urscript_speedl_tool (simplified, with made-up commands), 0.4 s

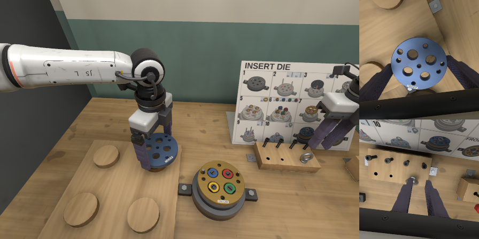R 417 395 316, 0 100 0, 100 0 -7, 28. L -66 412 314, 0 100 0, 41 0 91, 124. Base. Camera 501, 0 68 73, 100 0 0

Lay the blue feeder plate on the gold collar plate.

right: speedl(in_tool([0.000, 0.000, 0.000, 0.00, 0.00, 0.00]), a=5)
right: rq_move(198)
left: speedl(in_tool([-0.225, -0.015, -0.082, -0.01, 0.00, 0.91]), a=5)
left: rq_move(29)
set_base([0.000, 0.000, 0.000])
